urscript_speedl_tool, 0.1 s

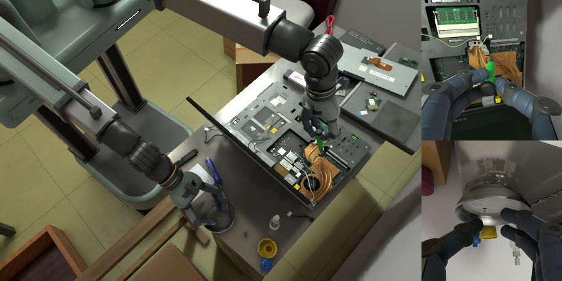R -60 792 220, 61 71 -36, 50 1 87, 20, tips 0 -19 146, 12 18 147, -12 18 147. L 207 691 386, 17 98 -13, 57 -21 -79, 6, tips 0 11 145, 12 -11 146, -12 -14 146. Camera 828, -8 87 48, 100 10 0

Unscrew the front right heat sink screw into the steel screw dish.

speedl(in_tool([0.000, 0.000, 0.000, 0.00, 0.00, 0.00]), a=5) # right
rq_move(214) # right
set_thumb([0.000, 0.000, 0.000]) # right
set_index([0.000, 0.000, 0.000]) # right
set_middle([0.000, 0.000, 0.000]) # right
speedl(in_tool([0.000, 0.000, 0.000, 0.00, 0.00, 0.00]), a=5) # left
rq_move(255) # left
set_thumb([0.000, 0.000, 0.000]) # left
set_index([0.000, 0.000, 0.000]) # left
set_middle([0.000, 0.000, 0.000]) # left
